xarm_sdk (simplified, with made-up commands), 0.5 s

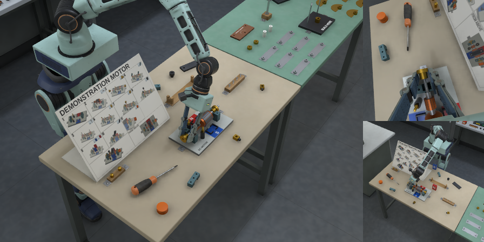R 571 24 59, -1 -42 -91, -100 1 0, 29. Base. Camera 1276 -914 1301, -43 56 -71, 79 61 0
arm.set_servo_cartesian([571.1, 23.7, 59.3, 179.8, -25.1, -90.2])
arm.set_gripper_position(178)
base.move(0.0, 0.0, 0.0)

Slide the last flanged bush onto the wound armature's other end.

arm.set_servo_cartesian([570.3, 29.3, 59.6, 179.8, -25.1, -90.2])
arm.set_gripper_position(0)
